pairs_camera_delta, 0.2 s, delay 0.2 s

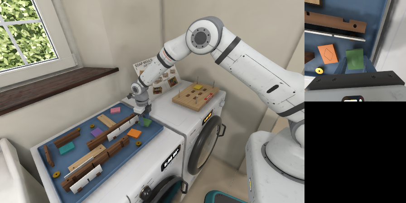R -44 113 814, 8 84 54, 48 -50 72, 49. Base. Camera 1424, -7 -84 -54

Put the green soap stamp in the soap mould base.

position x=+1 y=-55 z=-30 rotation rx=+0.0 ry=-0.9 rz=-0.5 grip=-10
